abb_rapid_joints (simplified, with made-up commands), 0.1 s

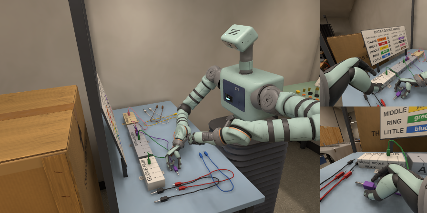R joints 42 22 -59 97 20 -49 117, 474 99 831, 4 77 -64, 100 -5 0, 17, tips 13 19 104, 13 60 105, 5 37 62. L joints 30 102 -29 124 133 -24 14, 439 243 1057, 1 -64 -77, -95 25 -21, 14, tips 13 -20 104, 13 -58 105, 5 -36 62. Torso joints 249. Base. Camera 768 889 1535, -26 -88 -40, -95 30 -5
T_ROB_R: MoveAbsJ [42.3,21.9,-59.2,96.6,19.5,-49.2,117.3], v10, fine, tool0;
T_ROB_R: g_MoveTo 16.5;
T_ROB_R: Set_thumb [12.6,19.4,104.4];
T_ROB_R: Set_index [12.8,60.3,105.5];
T_ROB_R: Set_middle [5.3,36.7,62.5];
T_ROB_L: MoveAbsJ [29.8,101.5,-28.8,124.0,133.0,-23.7,14.3], v10, fine, tool0;
T_ROB_L: g_MoveTo 14.2;
T_ROB_L: Set_thumb [12.9,-20.4,104.3];
T_ROB_L: Set_index [12.8,-58.0,105.0];
T_ROB_L: Set_middle [5.2,-36.5,62.2];
Set_torso [248.8];
Set_base [0.0,0.0,0.0];

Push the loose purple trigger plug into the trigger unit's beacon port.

T_ROB_R: MoveAbsJ [42.3,21.9,-59.2,96.5,19.5,-49.2,117.3], v10, fine, tool0;
T_ROB_R: g_MoveTo 15.5;
T_ROB_R: Set_thumb [12.7,21.5,104.4];
T_ROB_R: Set_index [12.7,57.9,105.5];
T_ROB_R: Set_middle [5.3,36.8,62.3];
T_ROB_L: MoveAbsJ [29.8,101.5,-28.7,123.9,133.0,-23.7,14.2], v10, fine, tool0;
T_ROB_L: g_MoveTo 14.4;
T_ROB_L: Set_thumb [13.0,-20.5,104.3];
T_ROB_L: Set_index [13.1,-58.3,105.1];
T_ROB_L: Set_middle [5.1,-36.5,62.1];
Set_base [0.1,-0.2,0.0];
